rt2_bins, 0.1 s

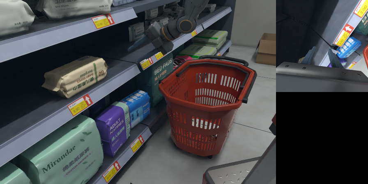R 680 429 554, 50 66 -56, -14 -57 -81, 56. Camera -264 595 879, 87 -15 -48, -20 -98 -6

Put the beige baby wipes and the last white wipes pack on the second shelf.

0 127 112 124 116 126 137 135
